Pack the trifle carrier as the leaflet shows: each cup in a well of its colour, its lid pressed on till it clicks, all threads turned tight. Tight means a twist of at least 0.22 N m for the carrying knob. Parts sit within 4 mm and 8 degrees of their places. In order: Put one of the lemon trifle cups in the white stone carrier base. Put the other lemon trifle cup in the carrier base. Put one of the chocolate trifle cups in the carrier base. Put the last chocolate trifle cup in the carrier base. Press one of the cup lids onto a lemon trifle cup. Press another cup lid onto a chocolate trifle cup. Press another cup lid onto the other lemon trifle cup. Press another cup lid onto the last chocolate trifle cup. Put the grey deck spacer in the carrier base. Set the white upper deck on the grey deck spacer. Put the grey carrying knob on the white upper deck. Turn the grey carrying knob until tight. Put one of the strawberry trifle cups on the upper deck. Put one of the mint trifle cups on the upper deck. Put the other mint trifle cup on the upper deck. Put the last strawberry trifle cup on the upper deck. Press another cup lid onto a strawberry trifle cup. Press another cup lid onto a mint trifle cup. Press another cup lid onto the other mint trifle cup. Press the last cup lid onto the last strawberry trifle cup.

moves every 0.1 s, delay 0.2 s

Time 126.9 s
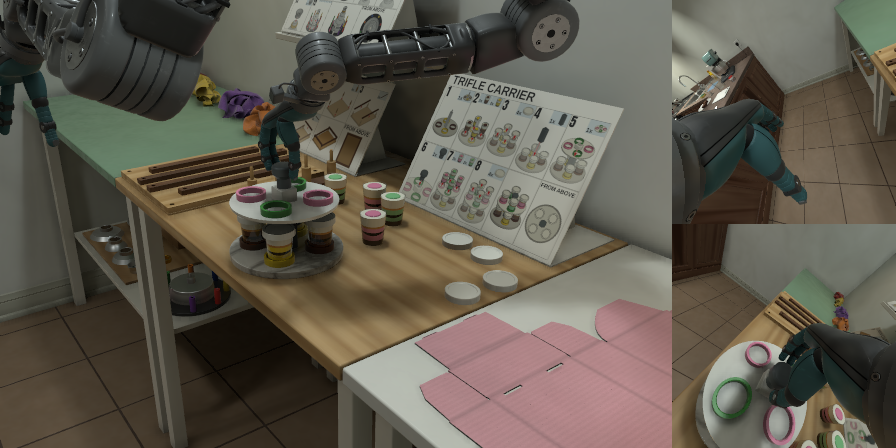C524 R476600531501600501434500575050t515514624i524579625m506579626r490540565e582538526 L386573487501600500587500451096t515512623i521394624m504394625r487393622e456530399

hold
hold
R501501500t500505500i500495500m500495500
hold
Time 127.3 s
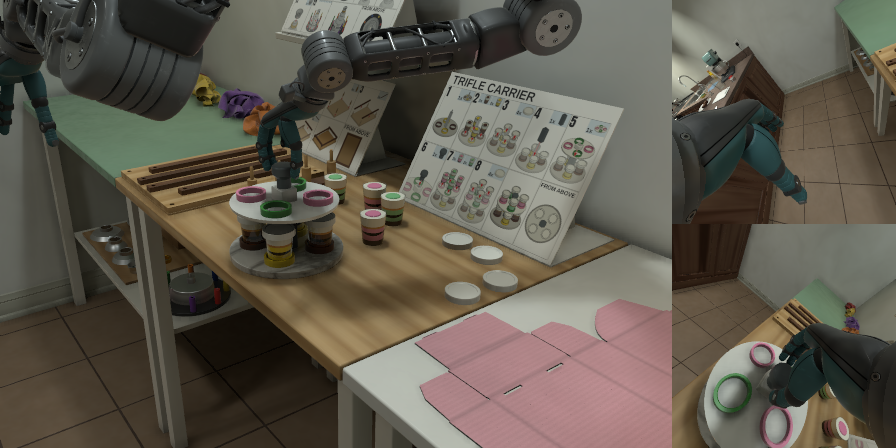C524 R476600531500600500432500573050t515514624i523579625m506579626r490540566e583537528 L386573487501600500587500451096t515512623i521394624m504394625r487393622e456530399

Rt500505500i500495500m500494500
R500500501t500504500i500495500m500494500
Rt500504500i500495500m500494500
Rt500504500i500495500m500500499
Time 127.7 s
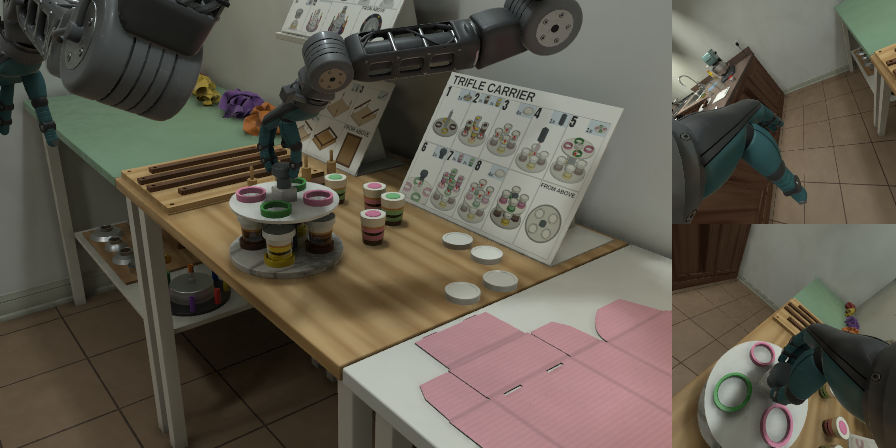C524 R477601531500600500432500573037t515520625i523572625m507572626r490540566e583537528 L386573487501600500587500451096t515512623i521394624m504394625r487393622e456530399

Rt500501500i500499500m500498499
R501500499500501500500t501514497i499494498m499491497r500501498
R501500500500504500500t502527492i499487496m499485495r500500497
R500500500500508500500r500500497
R500500500500510500500t503528491i498486496m500484494r500500497
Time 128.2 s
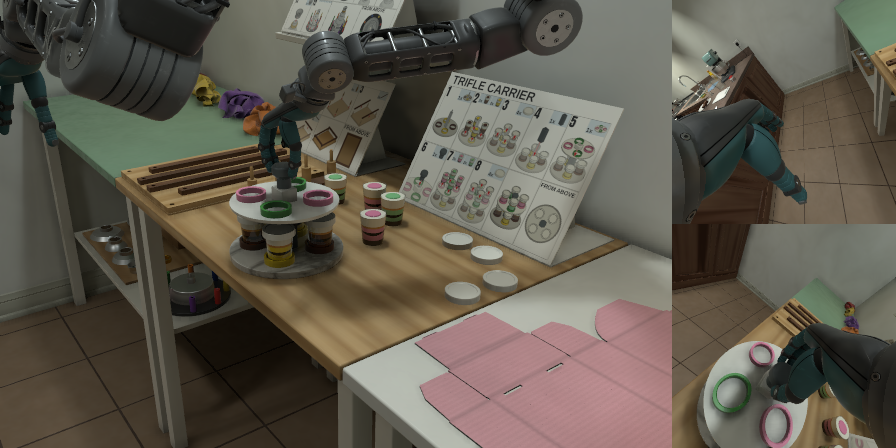C524 R477601531500600500434500576033t514523624i524570625m506571625r490540564e583537527 L386573487501600500587500451096t515512623i521394624m504394625r487393622e456530399

R500500500500510500500t505531489i498485496m499482494r500500497
R501500501500510499500t507535487i497483495m499480492r500500497
R501500501500511499500r500500497
R501500501500511500500t509534487r500501497
